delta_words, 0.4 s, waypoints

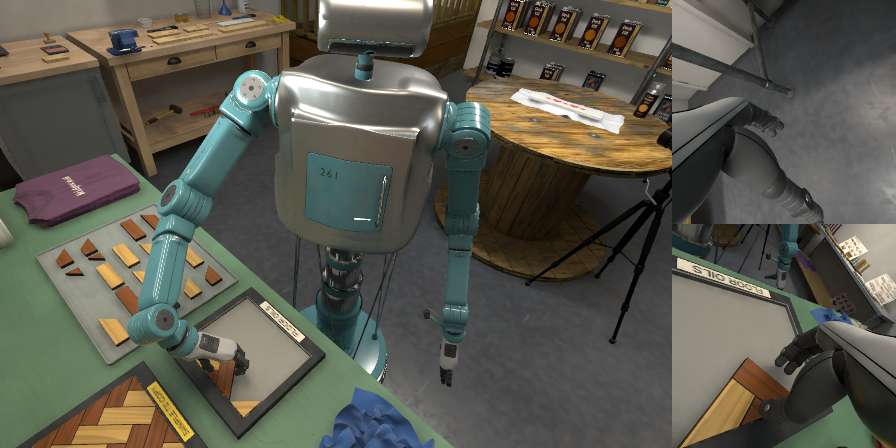R -202 828 420, 0 100 -1, 100 0 4, 45, tips 15 17 124, 24 77 126, 6 77 125. L 434 1105 602, 31 91 28, 20 -34 92, 96, tips 15 12 123, 21 -106 124, 4 -106 125. Base. Camera 1680, 4 66 75, 100 -7 0

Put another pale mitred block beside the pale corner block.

R left 112 up 18 away 109 tipaway 1 ccw 18 open 2t500499500i500501500m500501500 L right 0 B500500500
